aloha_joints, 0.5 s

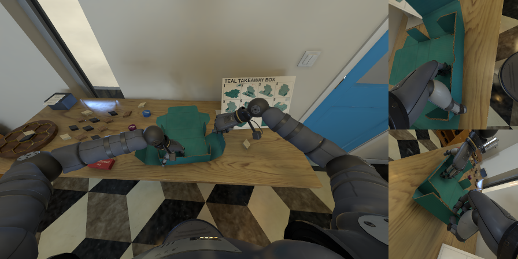R joints 43 50 -46 104 84 -64 -58, 523 -179 115, 31 1 -95, 1 100 2, 0, tips 18 35 106, 20 49 107, 7 45 63, -10 43 55, -22 42 50. L joints 63 35 -86 108 58 -67 19, 442 64 34, -15 25 -96, -54 79 29, 96, tips 16 7 123, 21 -106 124, 4 -106 125, -12 -107 122, -28 -104 102. Torso joints 787. Base. Head -6 49. Camera 123 -7 616, 65 -7 -75, -11 -99 0
[1.096, 0.603, -1.495, 1.878, 1.017, -1.172, 0.324, 1.00, 0.016, 0.007, 0.123, 0.021, -0.106, 0.124, 0.004, -0.106, 0.125, -0.012, -0.107, 0.122, -0.028, -0.104, 0.102, 0.753, 0.874, -0.802, 1.808, 1.462, -1.117, -1.018, 0.00, 0.018, 0.035, 0.106, 0.020, 0.049, 0.107, 0.007, 0.045, 0.063, -0.010, 0.043, 0.055, -0.022, 0.042, 0.050, 0.787, 0.000, 0.000, 0.000, -0.108, 0.857]

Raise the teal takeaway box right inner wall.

[1.096, 0.575, -1.512, 1.827, 1.051, -1.194, 0.296, 1.00, 0.015, 0.007, 0.123, 0.021, -0.106, 0.124, 0.004, -0.123, 0.121, -0.012, -0.107, 0.122, -0.028, -0.105, 0.102, 0.759, 0.868, -0.803, 1.793, 1.466, -1.123, -1.025, 0.00, 0.018, 0.032, 0.107, 0.020, 0.051, 0.108, 0.007, 0.045, 0.063, -0.010, 0.044, 0.055, -0.022, 0.042, 0.050, 0.787, 0.000, 0.000, 0.000, -0.108, 0.856]
